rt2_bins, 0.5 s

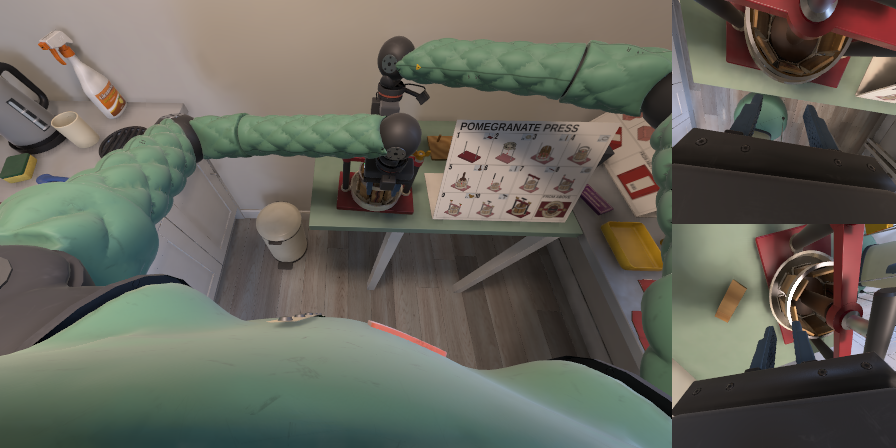R 732 -14 172, -21 -2 -98, -97 -10 21, 23. L 557 -32 152, 10 1 -99, 10 -99 0, 56. Base. Camera 131 12 715, 47 9 -88, 19 -98 0

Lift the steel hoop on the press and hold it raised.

0 115 127 115 128 128 128 203 138 129 120 128 128 128 125 128 128 128
